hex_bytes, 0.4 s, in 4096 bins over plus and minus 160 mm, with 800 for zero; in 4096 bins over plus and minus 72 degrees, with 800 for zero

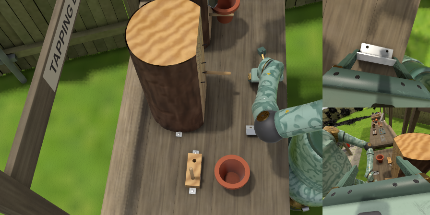R 112 852 890, -9 37 -92, -100 -5 8, 110. L 207 1359 811, 2 91 41, 100 0 -5, 95. Base. Camera 1384, -13 88 46, 99 14 0

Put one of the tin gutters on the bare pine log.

8008008008008008000008956C7448A238F479F3A3800800800
